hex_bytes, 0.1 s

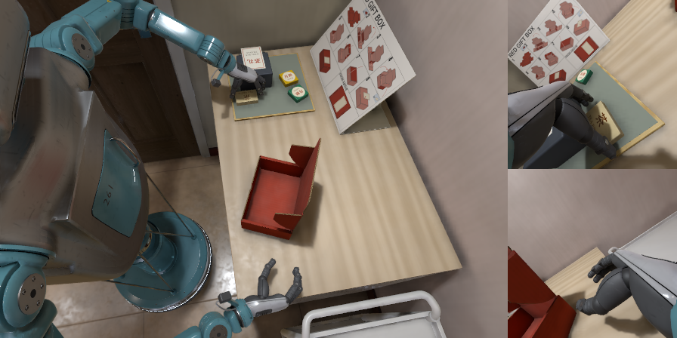R 83 811 116, 36 25 90, 93 0 -37, 48, tips 15 15 125, 22 78 126, 4 79 126. L -22 840 731, 0 100 -1, -98 0 -18, 94, tips 15 8 124, 22 -101 126, 4 -101 126. Base. Camera 1704, 0 89 45, 100 -1 0

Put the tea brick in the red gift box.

8008008008008008007FE8008008008008008008008008007FE7F985080080080006B800800800800800800800800800800800800
